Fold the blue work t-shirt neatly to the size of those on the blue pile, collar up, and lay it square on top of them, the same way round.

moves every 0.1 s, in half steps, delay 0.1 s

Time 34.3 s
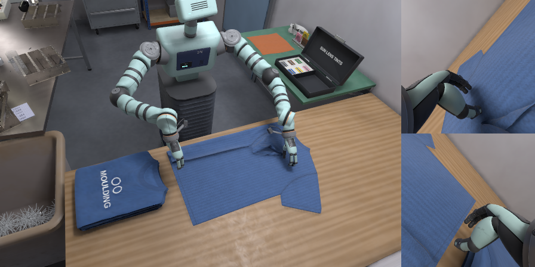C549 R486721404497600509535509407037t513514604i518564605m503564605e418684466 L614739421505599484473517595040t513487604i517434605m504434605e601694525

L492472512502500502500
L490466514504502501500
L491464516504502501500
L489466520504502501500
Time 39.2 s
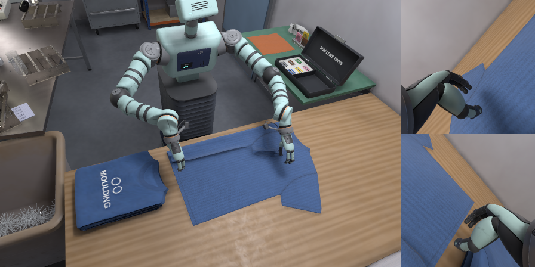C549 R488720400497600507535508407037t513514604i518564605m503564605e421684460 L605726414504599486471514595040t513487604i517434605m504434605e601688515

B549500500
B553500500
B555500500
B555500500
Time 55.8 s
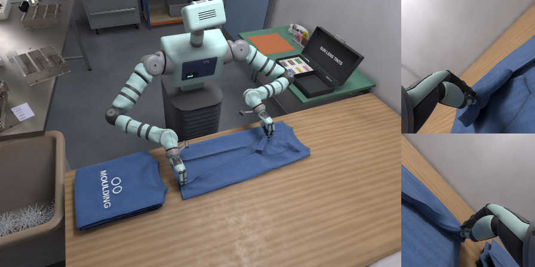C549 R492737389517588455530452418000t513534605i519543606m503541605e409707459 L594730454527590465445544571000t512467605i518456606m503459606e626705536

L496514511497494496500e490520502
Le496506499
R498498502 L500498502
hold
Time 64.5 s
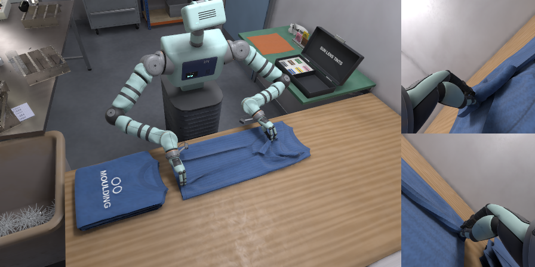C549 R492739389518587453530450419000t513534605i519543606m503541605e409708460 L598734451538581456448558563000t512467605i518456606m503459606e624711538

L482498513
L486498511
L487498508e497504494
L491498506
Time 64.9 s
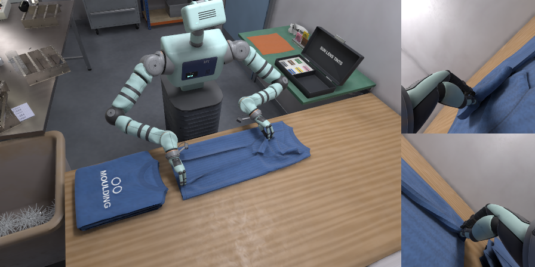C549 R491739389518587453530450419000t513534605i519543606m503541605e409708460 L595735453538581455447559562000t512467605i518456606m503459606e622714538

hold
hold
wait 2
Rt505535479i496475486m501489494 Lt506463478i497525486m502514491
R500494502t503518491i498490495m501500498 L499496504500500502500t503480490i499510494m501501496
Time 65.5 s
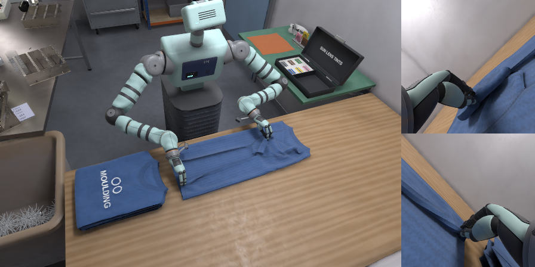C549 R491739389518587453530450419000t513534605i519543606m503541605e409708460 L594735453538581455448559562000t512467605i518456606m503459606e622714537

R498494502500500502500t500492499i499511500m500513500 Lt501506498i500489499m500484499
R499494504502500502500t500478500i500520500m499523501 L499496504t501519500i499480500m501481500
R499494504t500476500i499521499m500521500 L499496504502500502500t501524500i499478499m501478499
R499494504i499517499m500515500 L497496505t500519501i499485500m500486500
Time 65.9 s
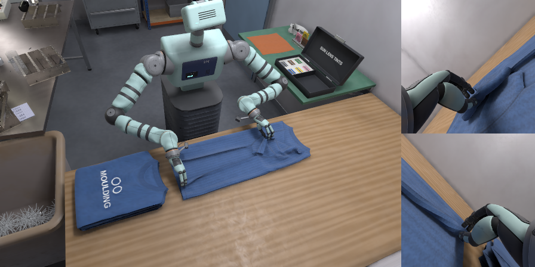C549 R491739389517587454531451418020t513524604i518555606m503557606e408708459 L594735454537582456447558562019t513475604i518444606m503444606e622714538

R500494502502500502500t500493500i499507499m500505499 Lt500508500i500494500m500494500
R500494502t500499500i500501500m500501500 L499496504t500501500i500499500
R499494504 L499496504502500502500t500499500i500501500
R499494504
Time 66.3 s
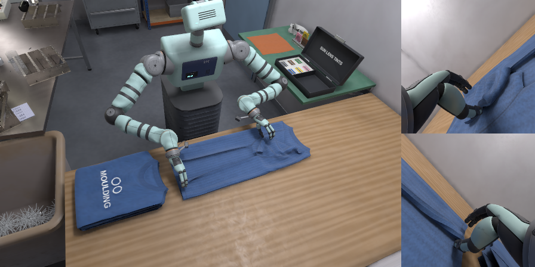C549 R491738390516588455531453418041t513512604i518566605m503566605e408707459 L594734455537582457446557563041t513488604i518434605m503434606e622714538

L498496502
hold
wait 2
R502494502504500501500 L495486493505510503500t500502500i500499500m500498500
R504492501507500503500 L489476484510520508500t500506500i500494500m500493500
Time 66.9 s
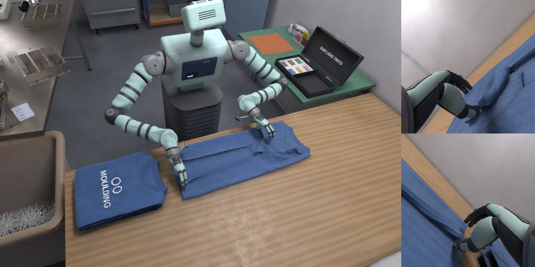C549 R491738390516588456531453418040t513513604i518565605m503566605e408707459 L593734455536583457446556563040t513487604i518434605m504435606e621715538

R504492501509500503500 L489474482512524510500
R506492501509500503500 L491474483512524508500t500505500i500495500
R506492501509500504500 L493476485512524508500e523444494
R504492501509500504500 L495480485512526508500
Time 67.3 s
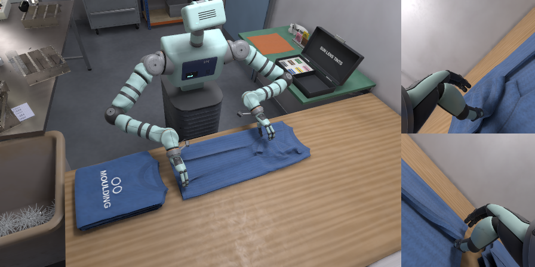C549 R492737390515591461532458415040t513513604i518565605m503566605e410705457 L591730451524588460455547576051t513492604i518429605m503428606e626705536

R505492503509500503500 L497482484511526506500
R507492503509500503500 L497482484513524504500
R506494501509500503500 L498486486513524504500
R506496501509500503500 L499488486513526506500
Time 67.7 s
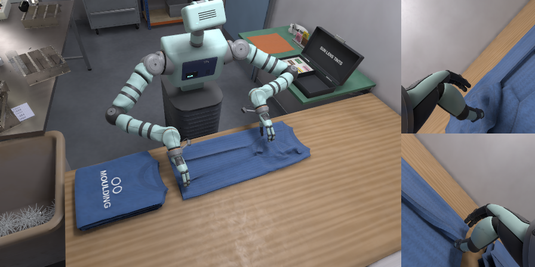C549 R494736390512594467533465412040t513513604i518565605m503566605e412703455 L590727447513593465468538587052t513493604i518428605m503428606e630695536

R506496501509500504500 L504490487513526504500
R507496503511500504500 L506494487511526502500
R507496503511500502500 L508496488513526502500
R507498503509500503500 L510498488514526501500
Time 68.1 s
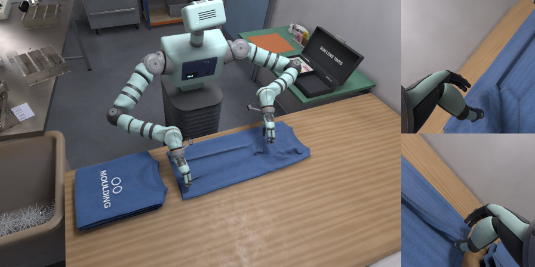C549 R495736390509596474534473410040t513513604i518565605m503566605e414701453 L590726444505596472485528595052t513493604i518428605m503428606e632688537

R509498503509500504500 L514500487514528499500
R509500503511500504500 L516504487514530499500
R506500501511500504500 L518504489514530499500
R509500503511500504500 L521506490514530498500
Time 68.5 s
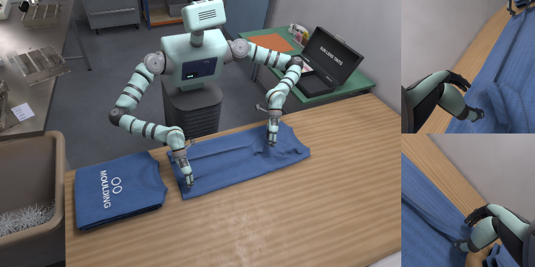C549 R497737390507598482534480408040t513513604i518565605m503566605e417700451 L593726441499599483506517598052t513493604i518428605m503428606e632682536

R509502503511500504500 L519508491512528498500
R507502503509500504500 L515510491510526498500
R505502503509500503500 L509510494510524498500
R505502503509500503500 L504512497508522497500
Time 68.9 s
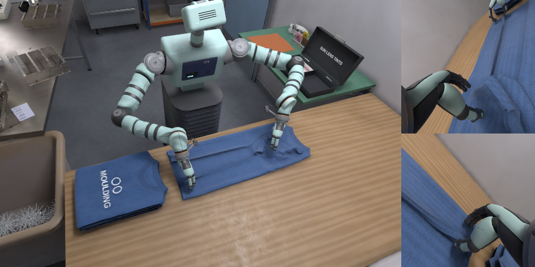C549 R499738391504599490535489407040t513513604i518565605m503566605e420699449 L597729439498600492527508596052t513493604i518428605m503428606e632680533

R503504506511500504500 L500520502508520497500
R501506508511500504500 L498528502506518497500
R499504508509500503500 L496528503504514497500
R498502511507500503500 L495524505504510497500e494510489
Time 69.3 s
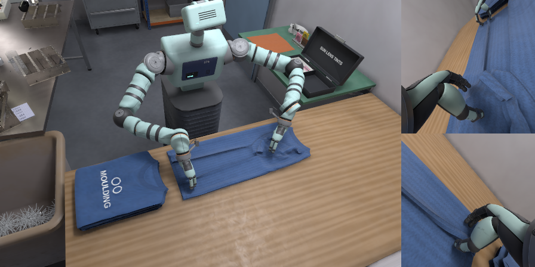C549 R499740392501600497535497406040t513513604i518565605m503566605e423698447 L598734438499600498542502591052t513493604i518428605m503428606e630683529

R497500515 L489514508
R495498519 L486502511500502500500
R492498522500498500500 L479500516
R490498524500496500500 L473498519
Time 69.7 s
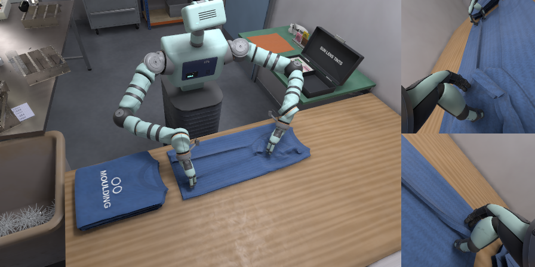C549 R499741395500600500535500406040t513513604i518565605m503566605e422698448 L596738439500600500546500589052t513493604i518428605m503428606e630684529

R490498526500494500500 L469498522
R488496526500494500500 L464498525
R488496526500494500500 L462498527
R489498528500494500500 L462498527
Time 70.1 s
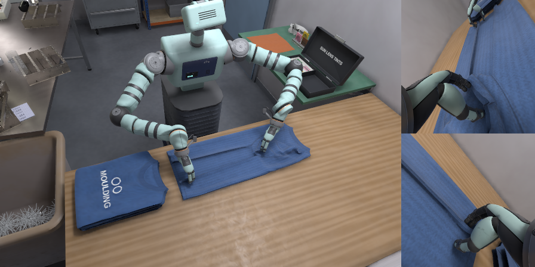C549 R497741400499600500539500408040t513513604i518565605m503566605e418698449 L589738444500600500546500589052t513493604i518428605m503428606e631684531

R489498528500492500500 L464498527
R489498528502490500500 L468498524
R490496526502490500500 L471498521
R492494524500490500500 L475496519
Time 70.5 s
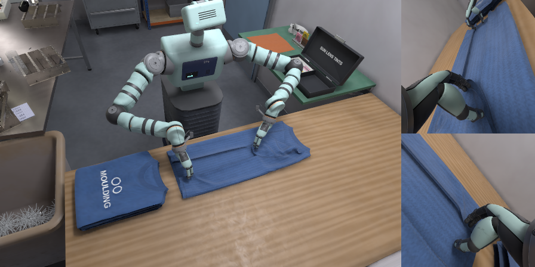C549 R495741406500600500544500410040t513513604i518565605m503566605e413697452 L582738449500600500546500589052t513493604i518428605m503428606e631683532

R494488521500490500500 L480490516
R494478521500488500500 L484482513
R496466521500484500500 L486470511
R495454519500482500500 L488462510
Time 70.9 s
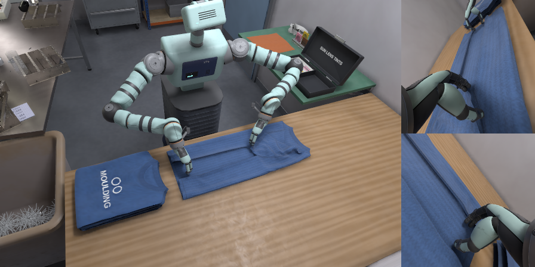C549 R493739410500600500551500414040t513513604i518565605m503566605e410695453 L577737452500600500546500589052t513493604i518428605m503428606e631683532

R497446519502480500500 L488456510
R499448518502480500500 L489454508
R500464512500488500500 L493470505
R499486504 L498488502
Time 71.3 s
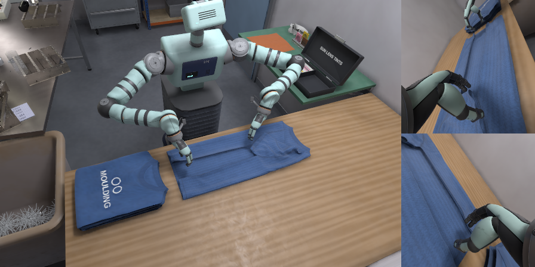C549 R493728414500600500563500423040t513513604i518565605m503566605e406689453 L575728454500600500546500589052t513493604i518428605m503428606e632678532

hold
hold
hold
hold
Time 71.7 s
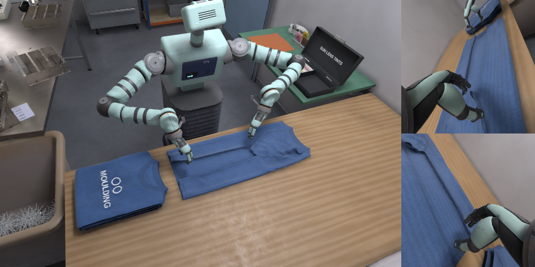C549 R493727415499600500565501424040t513513604i518565605m503566605e406688453 L574727454500600500546500589052t513493604i518428605m503428606e632677532

R503496504 B500499500
R505498505 B500497500
R505498505 B501496500
R505498505 B501495500
R509498504 B501494500
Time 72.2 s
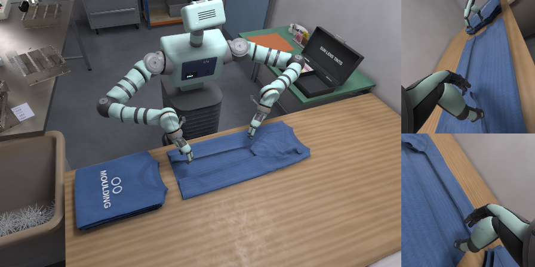C549 R493727415499600500564501424040t513513604i518565605m503566605e406688452 L574727454500600500546500589052t513493604i518428605m503428606e631677532

R512496508 B500494500
R512496510 B501493500
R514496512 B501491500
R516498509 B501490500
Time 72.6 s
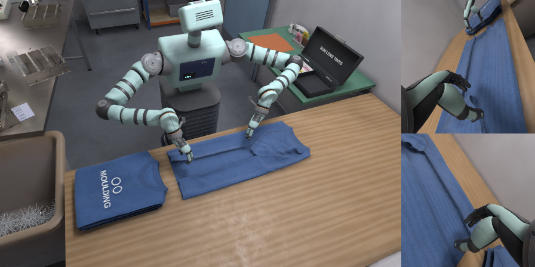C549 R493727415499600500564500424040t513513604i518565605m503566605e405689450 L571727453500600500546500589052t513493604i518428605m503428606e628677531

R516498509 L498498500 B501490500
R518496511 B501489500
R521496513 B501488500
R521496513 B502488500
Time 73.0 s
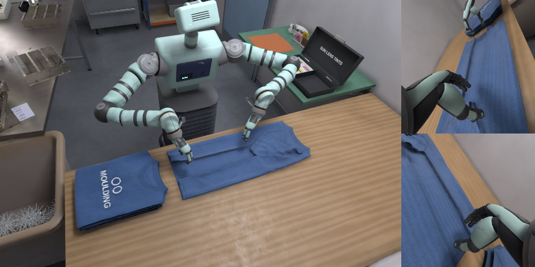C549 R493727415499600500564501424040t513513604i518565605m503566605e405690446 L567727450500600500546500589052t513493604i518428605m503428606e624677529

R521498515 B502487500
R523498514 B502486500
R525498514 B502486500
R525496516 B502485500
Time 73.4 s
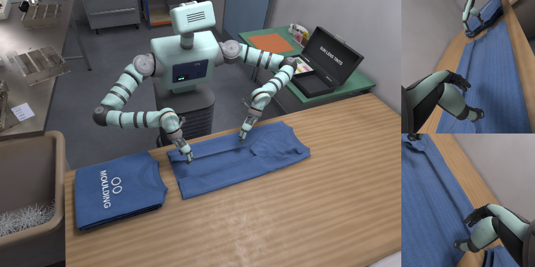C549 R493727415499600500565501424040t513513604i518565605m503566605e404691442 L562727448500600500546500589052t513493604i518428605m503428606e619677526

R527496515 B501485500
R527496515 B501484500
R528496517 B502484500
R528498517 B502484500
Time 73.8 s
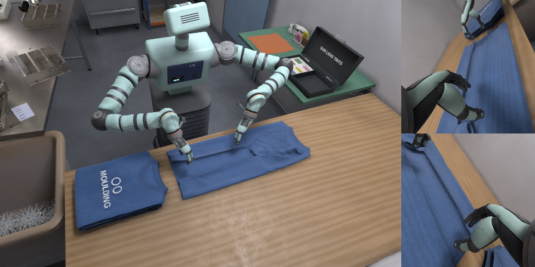C549 R493727415499600500564501424040t513513604i518565605m503566605e404692436 L556727445500600500546500589052t513493604i518428605m503428606e613677523

R527498515 B502483500
R528496517 B502483500
R528498517 B502483501
R529498517 B502483500
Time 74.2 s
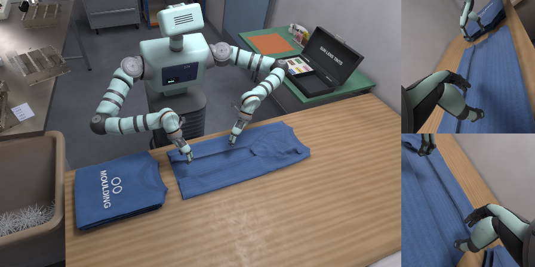C549 R493727415499600500564501424040t513513604i518565605m503566605e403693431 L549727441500600500546500589052t513493604i518428605m503428606e606677520

R529496517 B502483500
R528496517 B502484500
R528496517 B502484500
R528496517 B502484500
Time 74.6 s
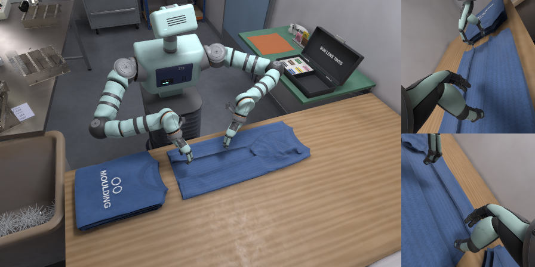C549 R493727415499600500565501424040t513513604i518565605m503566605e404694426 L543727438500600500546500589052t513493604i518428605m503428606e600677516

R527498515 B502484500
R525498516 B502484500
R525496516 B502484500
R525496514 B502485500
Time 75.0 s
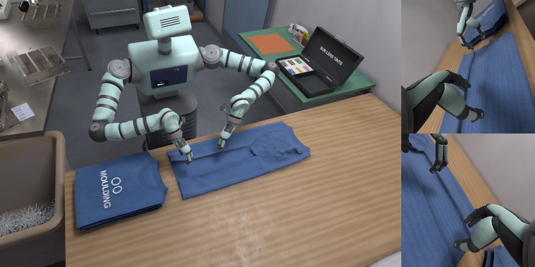C549 R493727415499600500565501424040t513513604i518565605m503566605e404694422 L536727435500600500546500589052t513493604i518428605m503428606e593677513

R523496514 B502486500
R523498514 B501487500
R521498515 B501487500
R521496515 B502487500
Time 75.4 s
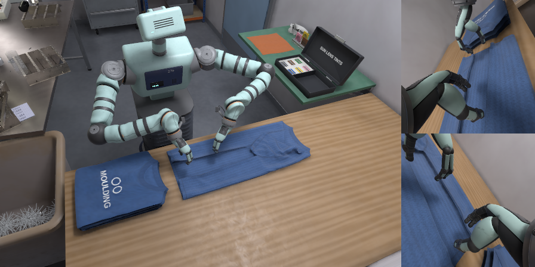C549 R493727414499600500564501424040t513513604i518565605m503566605e405694419 L531727432500600500546500589052t513493604i518428605m503428606e588677510

R518496511 B502488500
R516498509 B501490500
R516496511 B501490500
R517496513 B501491501
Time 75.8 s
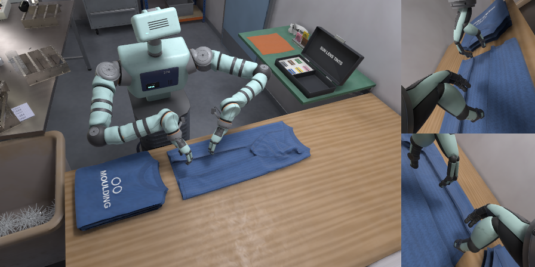C549 R492727414499600500564501424040t513513604i518565605m503566605e405694417 L526727429500600500546500589052t513493604i518428605m503428606e583677508

R512496510 B501492501
R509496506 B501493500
R509496506 B501493500
R507498507 B501495500
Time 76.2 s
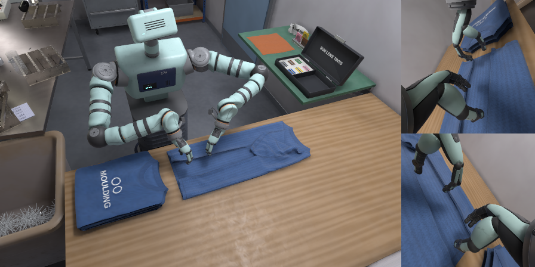C549 R493727414499600500565501424040t513513604i518565605m503566605e405694415 L523727428500600500546500589052t513493604i518428605m503428606e580677506

R505496505 B500496500
R505496505 B500497500
R503496506 B500497500
hold
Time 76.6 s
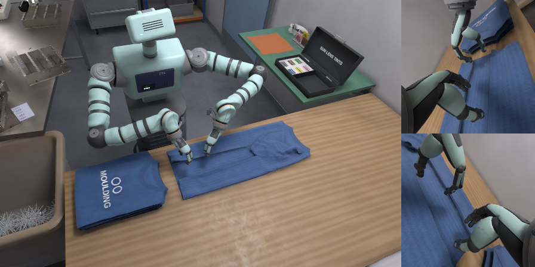C549 R493727414499600500565501424040t513513604i518565605m503566605e405694415 L521727427500600500546500589052t513493604i518428605m503428606e578677505

R498498500
hold
hold
hold
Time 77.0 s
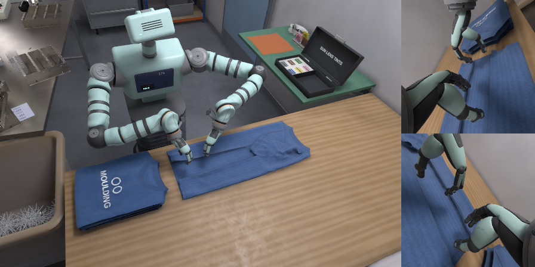C549 R492727414499600500565501424040t513513604i518565605m503566605e405694415 L521727427500600500546500589052t513493604i518428605m503428606e578677505

hold
R493496507500494500500 L494494489500504500500t500497500i500502500m500502500
R488494512500488500500 L492490477500506500500t500494500i500505500m500505500
R484494513500484498500 L488488470500508500500
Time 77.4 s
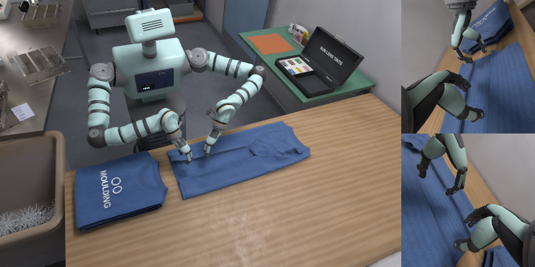C549 R492727415499600500566501425040t513513604i518565605m503566605e405694415 L521727426499600500547500588052t513493604i518428605m503428606e577678504

R482496515500482498500 L486490466500510498500t500499500i500501500m500501500
R481496518500480500500 L485490462500510498500t500490499i500506499m500503499
R481496518500478500500 L482492458500512500500t500499500i500502500m500502500
R479496518500476500500 L478492457498514500500t500493499i500505499m500504499
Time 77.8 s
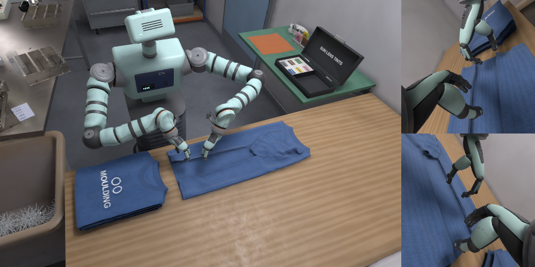C549 R489727418500600500576500435040t513513604i518565605m503566605e400695414 L518725418500600500553500585043t513488604i518433605m504432605e574679497

R479496518500474500500 L475494454498514500500t500503500i500499500m500501500
R479496518500472500500 L473494452500514498500
R479496516502470500500 L469496451500516498500i500498501
R479498516502470500500 L464498448498516500500
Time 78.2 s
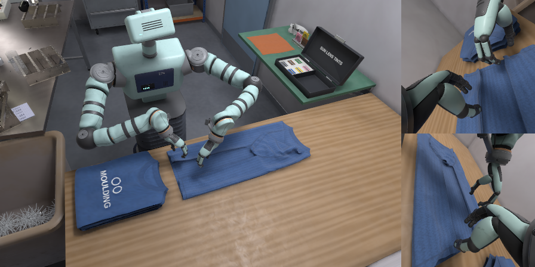C549 R485726422500600499587500451040t513513604i518565605m503566605e393696414 L513725408500600501562500578038t513485604i518435605m504435605e569681486

R478502514500468500500 L458502447498518500500
R478506512500466500500 L451508444498520498500
R475510511500466500500 L445516441500520500500
R477514510500468500500 L445520445500518500500
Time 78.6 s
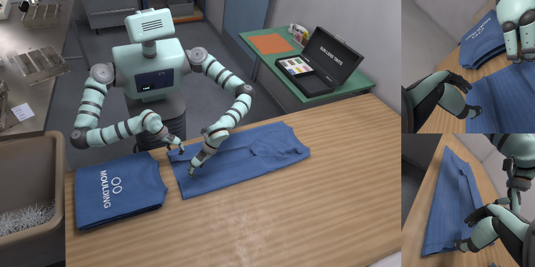C549 R480727424500600500596500473040t513513604i518565605m503566605e386697415 L504726395500600500573500569040t513487604i518434606m504434605e558684474

R481518509500470500500 L450522450498516500500
R485520509500474500500 L461524464498514498500
R489520506500480500500 L473524476498512498500
R492520503500486500500 L485524486498508500500
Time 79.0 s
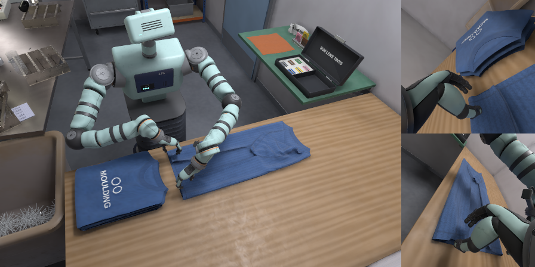C549 R476732426500600500600500496040t513513604i518565605m503566605e381700417 L494732384500600501581499559040t513487604i518434606m504434605e542688463

R496522503500488500500 L491524496498504500500
R498524502500492502500 L496524499498504500500
R498526502500494502500 L496522501
R498524502500496500500 L498520502
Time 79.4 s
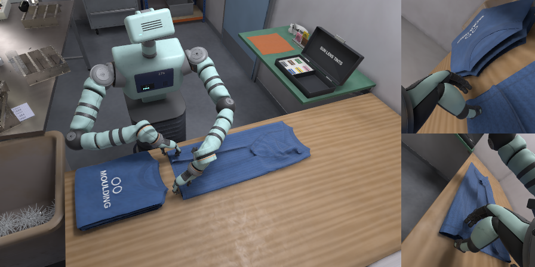C549 R475737426500600500600500505040t513513604i518565605m503566605e379703419 L491738382500600500584500554040t513487604i518434606m504434605e537691461

R498518502 L498518502
R498510502500498500500 L498510502500502500500
hold
Ri500501500
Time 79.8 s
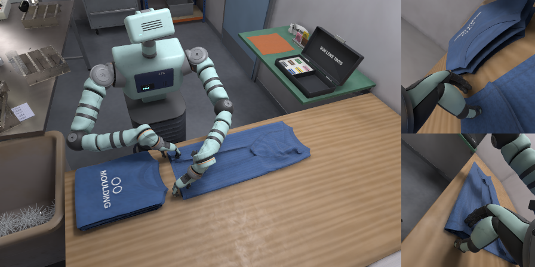C549 R474742426500600500600500508040t513513604i518565605m503566605e379706420 L491742381500600500585500553040t513487604i518434606m504434605e535693461

hold
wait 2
R500498502 L501498504
R500502502m500501500 L501502504
R500504502 L500504502
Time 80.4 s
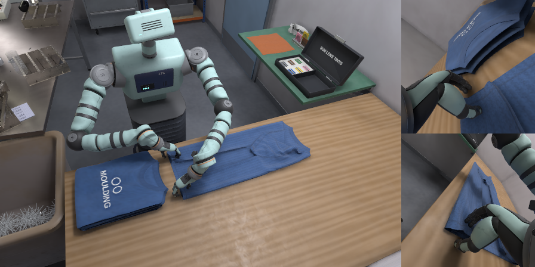C549 R474742426500600500600500508041t513513604i518566605m503566605e379706420 L491742382500600500585500553040t513487604i518434606m504434605e535693461

L500504502
hold
hold
hold
Lt499501501
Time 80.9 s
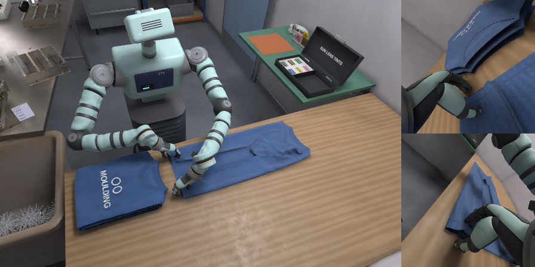C549 R474742426500600500600500508041t513513604i518566605m503566605e379706420 L491743381500600500585500553040t513487604i518434606m504434605e535694461

R500502502
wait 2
R500502502500500500500t500503500i500497500m500498501 L501502504500500500500t500497500i500503500m500503500
R502502502501500494500t500505500i500495500m500496500 L503502504503500495500t500495500i500506500m500505500
R504502501500500490500i500495500m500496500 L505504503504500491500t500495500
R504502501t500504500i500495500m500495500 L503502506503500493500t500495500i500506500m500505500
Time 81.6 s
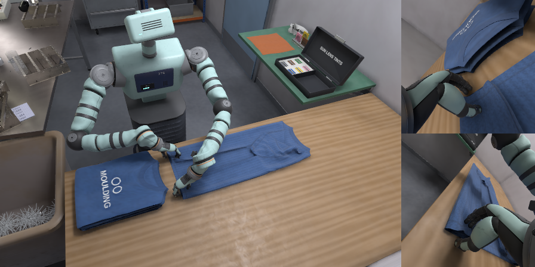C549 R475743426504600500600496508035t513516604i518563605m503563605e378707421 L491743382503600502584497553034t513484605i518438606m504438605e534693460

R505502503t500504500i500495500 L503500508t499495500i500506500m500505500
R507500503i500495500m500496501 L505500505t500495500i500506500m500505500
R507502503t499504500i500495500m500496501 L507502505t500495500i500506500m500505500
R504502501t499504500i500495500m500496501 L507502507t500494500i500506500m500505500
